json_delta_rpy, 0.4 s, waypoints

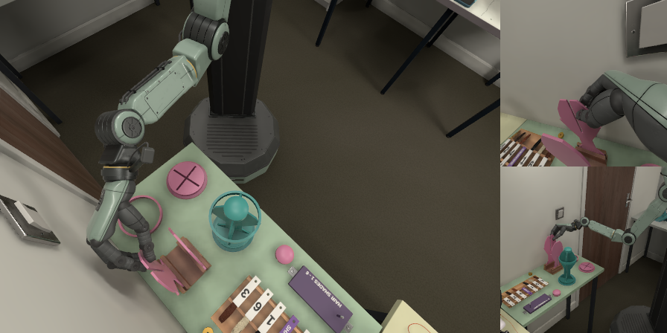R 787 -188 250, 60 51 -61, 72 -68 14, 0, tips 20 47 148, 27 66 150, 4 63 149, -16 61 145. Base. Camera 832 -22 824, -39 8 -92, 2 100 8

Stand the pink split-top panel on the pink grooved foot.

{"arm": {"position": {"x": 0.0, "y": 0.0, "z": 38.0}, "rotation": {"roll": 0.2, "pitch": 0.0, "yaw": 0.0}, "thumb": {"thumb_x": 0.9, "thumb_y": 20.0, "thumb_z": -8.1}, "index": {"index_x": -1.0, "index_y": -13.0, "index_z": -5.0}, "middle": {"middle_x": 1.0, "middle_y": -6.0, "middle_z": -3.0}, "ring": {"ring_x": 0.8, "ring_y": -1.5, "ring_z": -0.8}}}
